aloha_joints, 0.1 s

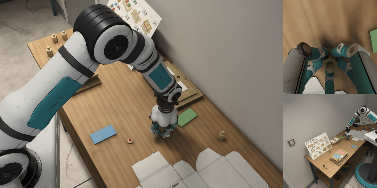R joints -26 50 101 0 29 74, 534 234 32, 0 0 -100, 66 -75 0, 22, tips 0 -19 145, 18 -6 145, 11 15 146, -12 15 146, -18 -6 146. Torso joints 802. Base. Camera 306 -334 984, 15 62 -77, 98 -19 4
[-0.455, 0.866, 1.765, 0.008, 0.509, 1.294, 0.14, 0.000, -0.019, 0.145, 0.018, -0.006, 0.145, 0.011, 0.015, 0.146, -0.012, 0.015, 0.146, -0.018, -0.006, 0.146, 0.802, 0.000, 0.000, 0.000]

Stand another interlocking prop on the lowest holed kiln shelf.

[-0.459, 0.842, 1.777, 0.007, 0.521, 1.304, 0.05, 0.000, -0.011, 0.141, 0.005, -0.002, 0.138, 0.003, 0.004, 0.138, -0.004, 0.005, 0.139, -0.006, -0.002, 0.139, 0.802, 0.000, 0.000, 0.000]
